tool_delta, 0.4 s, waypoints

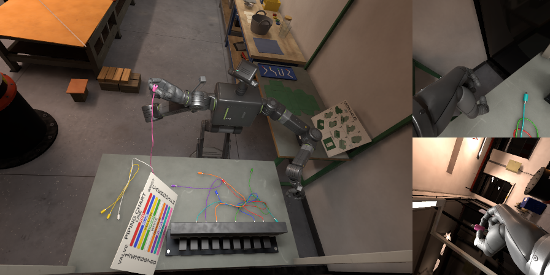R -120 481 518, -46 -43 -78, -80 -18 57, 2, tips 19 34 106, 20 57 108, 7 45 62, -10 43 56, -22 41 51. L 705 1093 354, -18 94 -30, -97 -12 21, 14, tips 17 -27 106, 17 -68 108, 6 -43 74, -10 -40 66, -22 -39 60. Base. Camera 2057, 12 81 57, 99 -15 0

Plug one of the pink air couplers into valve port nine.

R448447447504492499498t501515492i502485491m500500500r500499500l501499501 L500500500t500500500i500500500m500500500r500500500l500500500 B500500500
